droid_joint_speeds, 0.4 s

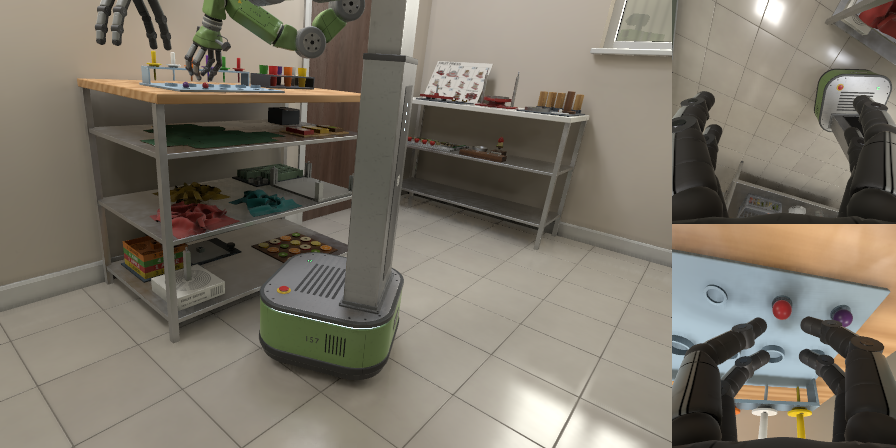R joints -33 2 30 87 117 131 83, 511 5 914, 33 -8 -94, 24 97 0, 31, tips 18 -24 147, 18 24 146, -18 23 147, -18 -23 146. L joints 51 -22 90 48 113 156 153, 333 505 987, 0 0 -100, 0 -100 0, 126, tips 18 74 147, 18 -74 147, -18 -74 147, -18 74 147. Torso joints 741. Base. Camera -342 1299 962, 25 -91 -34, -95 -29 7

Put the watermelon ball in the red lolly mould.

[0.01, 0.01, -0.07, 0.00, 0.07, -0.10, 0.07, 0.83, 0.000, 0.015, 0.000, 0.000, -0.013, 0.000, 0.000, -0.013, 0.000, 0.000, 0.013, 0.000, 0.00, 0.00, 0.00, 0.00, 0.00, 0.00, 0.00, 0.00, 0.000, 0.000, 0.000, 0.000, 0.000, 0.000, 0.000, 0.000, 0.000, 0.000, 0.000, 0.000, 0.000, 0.000, 0.000, 0.000]
